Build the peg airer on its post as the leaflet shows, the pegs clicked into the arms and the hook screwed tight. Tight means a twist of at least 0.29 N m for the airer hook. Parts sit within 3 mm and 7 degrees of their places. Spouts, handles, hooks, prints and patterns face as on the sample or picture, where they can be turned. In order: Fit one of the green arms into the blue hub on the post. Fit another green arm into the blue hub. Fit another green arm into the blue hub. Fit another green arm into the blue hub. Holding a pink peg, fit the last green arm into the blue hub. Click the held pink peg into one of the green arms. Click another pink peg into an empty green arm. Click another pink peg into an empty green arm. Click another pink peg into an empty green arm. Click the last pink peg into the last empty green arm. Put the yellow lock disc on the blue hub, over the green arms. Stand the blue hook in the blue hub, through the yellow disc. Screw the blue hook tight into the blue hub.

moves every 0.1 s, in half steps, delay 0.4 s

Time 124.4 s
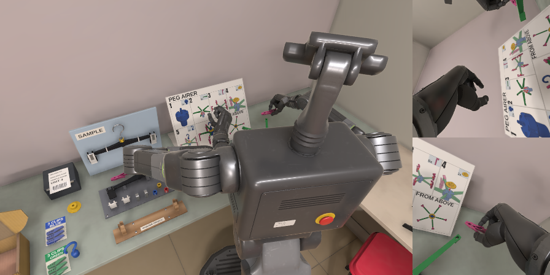C543 R587687501468593517476474594008t516530624i516563626m507544567r490542559l478541554e658661407 L512662464444503583427546449010t515471624i515435626m506457574r490460566l479461560e449654388

hold
hold
hold
hold
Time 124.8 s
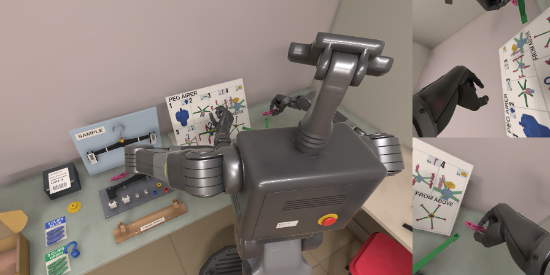C543 R589686500467593518476474594008t516530624i516563626m507544567r490542559l478541554e657661408 L514661463444502583427546450010t515471624i515435626m506457574r490460566l479461560e448654389

hold
R518486492501500498500
R533472487502500497500
R545466482503498495500
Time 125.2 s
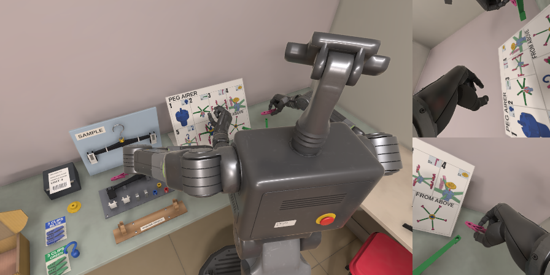C543 R587687501468593517476474593008t516530624i516563626m507544567r490542559l478541554e657661408 L512662464444502583427546449010t515471624i515435626m506457574r490460566l479461560e448654389

R546470480
R534480485
R516490493503500499500
hold
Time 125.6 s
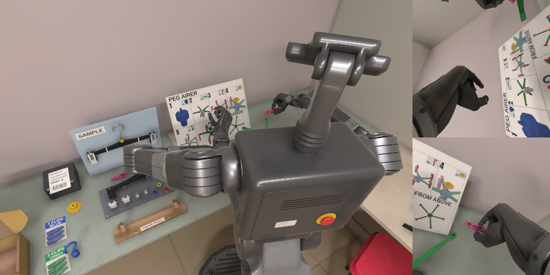C543 R592684500469593518475474593008t516530624i516563626m507544567r490541559l478541554e659659407 L512661464444502583427546449010t515471624i515435626m506457574r490460566l479461560e448654389

R498498499
hold
hold
B499500500
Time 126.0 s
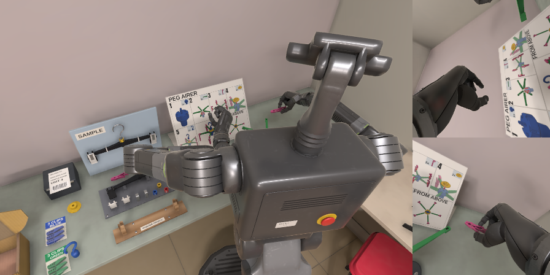C543 R597681498470593519474473593008t516530624i516563626m507544567r490541559l478541554e665656404 L512661464444502583427546449010t515471624i515435626m506457574r490460566l479461560e448654389

B491496500
B477491500
R502494492500500500500 B463486500
B456484500
B459484500
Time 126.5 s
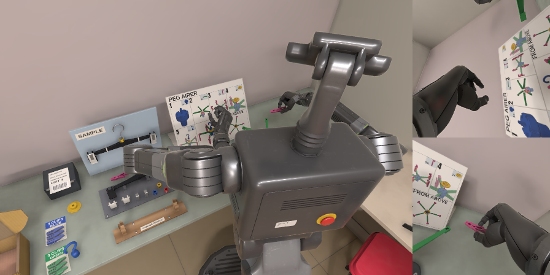C543 R597681498470593520474472593008t516530624i516563626m507544567r490542559l478541554e665656404 L512661464444502583427546449010t515471624i515435626m506457574r490460566l479461560e448654388

B471488500
B486494500
hold
R489506515
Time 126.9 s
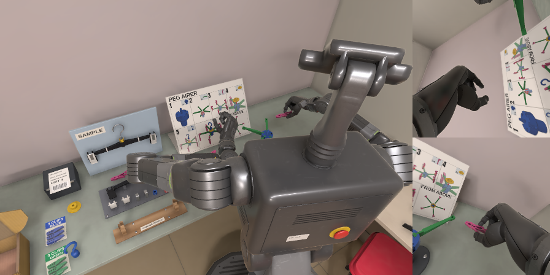C543 R602681488470594519474473593008t516530624i516563626m507544567r490542559l478541554e672656391 L517662454444503583427546449010t515471624i515435626m506457574r490460566l479461560e454654376

hold
hold
hold
hold
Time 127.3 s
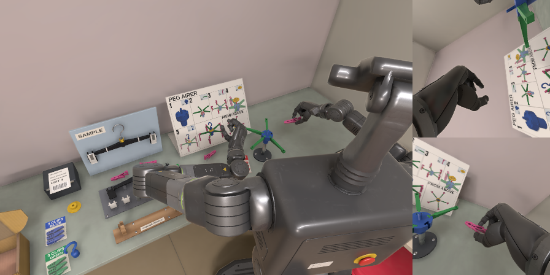C543 R609680477470593519474472593008t516530624i516562626m507544567r490542559l478541554e675656385 L524661443444502583427546449010t515471624i515435626m506457574r490460566l479461560e459654369

hold
hold
hold
hold
